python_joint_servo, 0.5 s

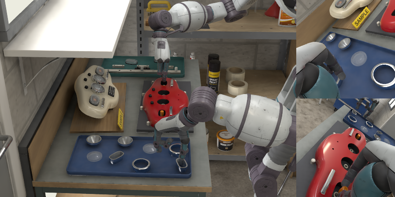R joints 32 48 -36 113 78 -72 -52, 495 -169 81, 0 -1 -100, 0 100 -1, 0, tips 21 43 153, 24 72 155, 9 56 78. L joints -7 36 13 122 50 -67 -17, 457 386 68, -1 0 -100, -90 43 1, 41, tips 22 -16 153, 21 -100 155, 8 -54 93. Torso joints 539. Base. Camera 451 1592 925, 6 -88 -48, -100 -6 -1
right.servo_j([0.560, 0.833, -0.626, 1.965, 1.358, -1.261, -0.915])
right.gripper.move(0.000)
right.move_thumb(0.021, 0.043, 0.153)
right.move_index(0.024, 0.072, 0.155)
right.move_middle(0.009, 0.056, 0.078)
left.servo_j([-0.122, 0.629, 0.233, 2.127, 0.867, -1.178, -0.301])
left.gripper.move(0.041)
left.move_thumb(0.022, -0.016, 0.153)
left.move_index(0.021, -0.100, 0.155)
left.move_middle(0.008, -0.054, 0.093)
torso.move(0.539)
base.move(0.000, 0.000, 0.000)

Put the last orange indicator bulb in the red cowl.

right.servo_j([0.552, 0.829, -0.630, 1.954, 1.355, -1.250, -0.927])
right.move_thumb(0.024, 0.056, 0.149)
right.move_index(0.026, 0.060, 0.151)
left.gripper.move(0.042)
left.move_thumb(0.022, -0.015, 0.153)
left.move_middle(0.008, -0.054, 0.094)
